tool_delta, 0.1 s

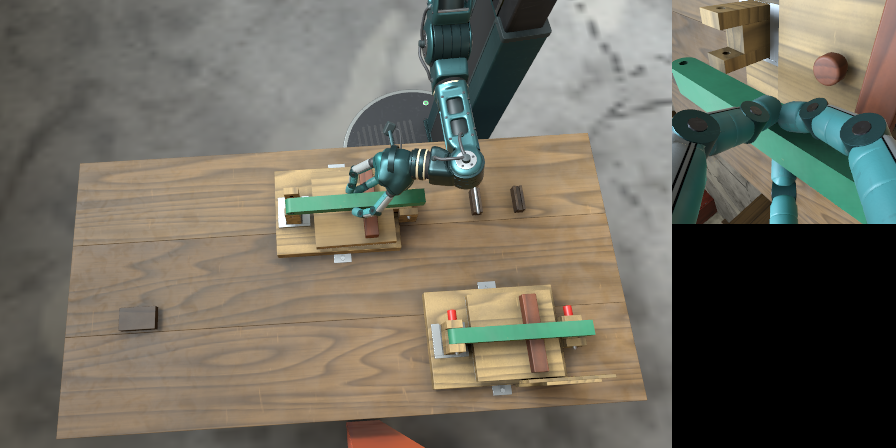R 33 1073 410, -65 75 -11, 71 56 -42, 20, tips 0 -10 153, 4 2 150, -35 20 155. Base. Camera 1221, -1 95 30, 100 1 0

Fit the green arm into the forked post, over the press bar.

R521492503504509494485t500502499i494496496m507496499 B500500500
